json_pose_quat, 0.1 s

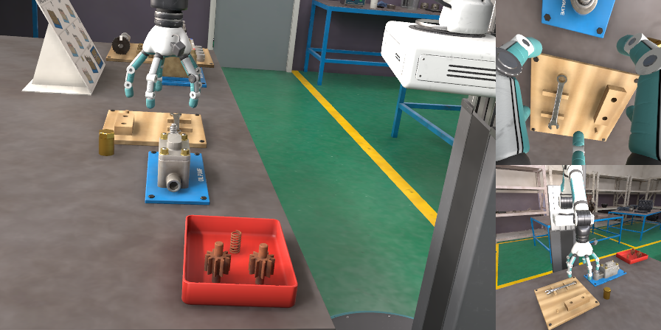R 623 -45 120, 0 0 -100, 88 -47 0, 139, tips 0 -76 147, 75 -24 147, 46 63 147, -46 63 147, -75 -25 147. Camera 346 1198 441, 6 -94 -35, -99 -10 9
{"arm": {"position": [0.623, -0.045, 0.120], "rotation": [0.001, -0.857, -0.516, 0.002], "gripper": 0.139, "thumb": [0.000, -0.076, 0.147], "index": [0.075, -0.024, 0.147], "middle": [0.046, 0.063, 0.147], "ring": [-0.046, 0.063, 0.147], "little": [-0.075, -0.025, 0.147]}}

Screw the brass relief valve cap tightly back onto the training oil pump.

{"arm": {"position": [0.641, -0.028, 0.121], "rotation": [0.000, -0.785, -0.620, 0.003], "gripper": 0.124, "thumb": [0.000, -0.072, 0.147], "index": [0.064, -0.021, 0.147], "middle": [0.039, 0.054, 0.147], "ring": [-0.040, 0.054, 0.147], "little": [-0.065, -0.022, 0.147]}}
